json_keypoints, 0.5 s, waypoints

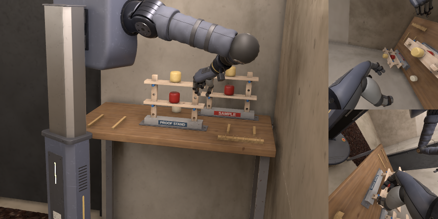R 428 -226 213, 46 21 -87, -40 91 0, 11, tips 15 29 124, 15 65 125, 7 43 74, -10 40 66, -22 39 60. L 540 119 452, 45 28 -85, -53 85 0, 70, tips 15 -4 124, 24 -89 125, 7 -89 125, -10 -40 66, -21 -39 60. Base. Camera -997 -1102 585, 77 58 -26, 61 -79 3
{"right": {"points": [373.3, -251.1, 316.6, 434.4, -240.5, 212.7, 421.9, -212.3, 212.8], "thumb": [15.1, 28.5, 124.5], "index": [15.1, 65.4, 125.4], "middle": [6.5, 43.2, 74.2], "ring": [-9.7, 40.0, 66.2], "little": [-21.7, 39.2, 59.8]}, "left": {"points": [485.2, 85.5, 553.7, 515.8, 157.2, 452.0, 563.3, 81.2, 452.2], "thumb": [14.6, -4.2, 124.3], "index": [23.9, -88.9, 125.3], "middle": [6.6, -88.7, 125.3], "ring": [-9.6, -40.1, 66.2], "little": [-21.4, -38.8, 59.7]}, "base": [0.0, 0.0, 0.000]}

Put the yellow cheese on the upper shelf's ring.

{"done": true}
